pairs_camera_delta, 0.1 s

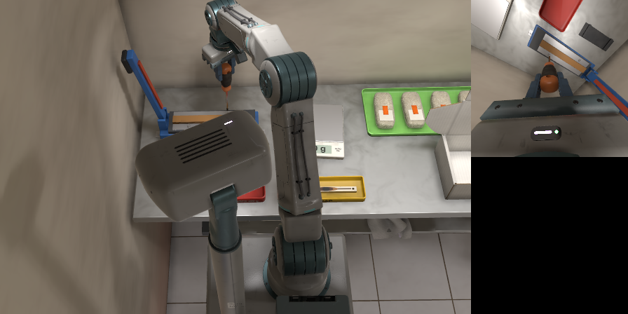R -29 -234 1578, 1 52 85, -80 51 -30, 31. Base. Camera 2315, -3 -54 -84

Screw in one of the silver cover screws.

position x=+0 y=+1 z=+0 rotation rx=-1.0 ry=-16.3 rz=-25.8 grip=-9 | base forward=+0 left=+0 turn_left=+0.0
